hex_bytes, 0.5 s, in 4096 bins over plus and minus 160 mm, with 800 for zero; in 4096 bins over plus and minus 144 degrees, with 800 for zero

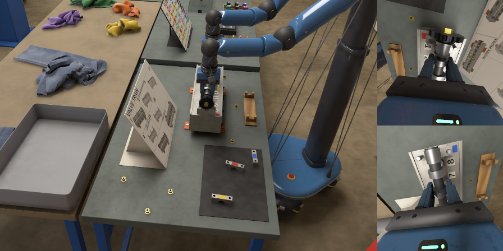R 138 867 1578, 1 100 0, 100 -1 -9, 31. L 110 868 1281, 1 100 1, -100 1 9, 31. Base. Camera 1057, 2 63 78, 100 -4 0

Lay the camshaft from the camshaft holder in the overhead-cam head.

8067FA8D6800800800C298048128D3800800800C29800800800
